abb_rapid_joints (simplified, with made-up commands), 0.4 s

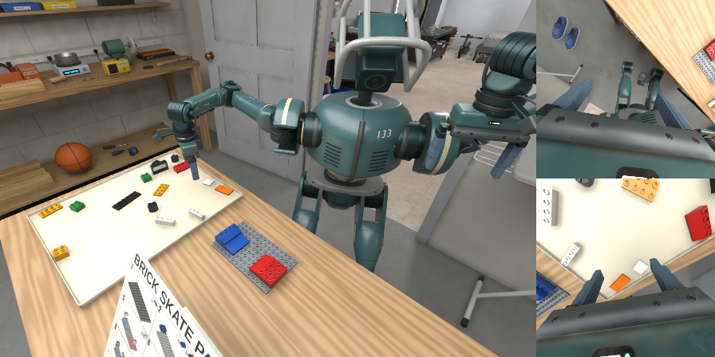R joints 84 128 -73 124 -80 98 48, 168 -520 103, -1 0 -100, -78 -63 1, 82. L joints -18 135 62 111 -37 100 -122, 296 192 321, 0 0 -100, 0 -100 0, 110. Torso joints 267. Base. Camera 825 -71 626, -77 -21 -60, -26 97 0
T_ROB_R: MoveAbsJ [83.9,128.4,-73.2,124.2,-80.3,98.3,48.1], v10, fine, tool0;
T_ROB_R: g_MoveTo 81.9;
T_ROB_L: MoveAbsJ [-18.5,135.2,62.4,110.8,-36.8,100.2,-121.5], v10, fine, tool0;
T_ROB_L: g_MoveTo 110.0;
Set_torso [267.4];
Set_base [0.0,0.0,0.0];

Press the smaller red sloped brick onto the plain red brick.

T_ROB_R: MoveAbsJ [83.2,136.4,-76.0,114.3,-81.8,97.1,64.9], v300, fine, tool0;
T_ROB_L: MoveAbsJ [-18.5,135.2,62.4,111.0,-36.9,100.1,-121.5], v10, fine, tool0;
Set_torso [268.2];
Set_base [-0.1,-0.2,0.0];
